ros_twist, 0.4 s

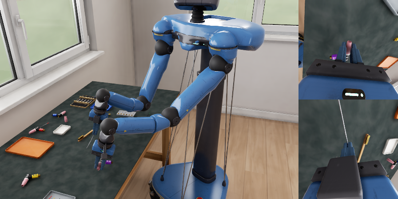R 611 -191 67, 27 -11 -96, 68 -69 27, 2. L 735 77 67, 21 -21 -96, 70 -65 30, 18. Base. Camera 1167 1029 897, -55 -71 -44, -78 62 -3

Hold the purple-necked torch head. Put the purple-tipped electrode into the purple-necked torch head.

right_twist: {linear: {x: -0.053, y: 0.230, z: 0.002}, angular: {x: -0.04, y: -0.04, z: 0.09}}
right_gripper: {position: 0.000}
left_twist: {linear: {x: 0.000, y: 0.000, z: 0.000}, angular: {x: 0.00, y: 0.00, z: 0.00}}
left_gripper: {position: 0.000}
cmd_vel: {linear: {x: 0.000, y: 0.000}, angular: {z: 0.000}}
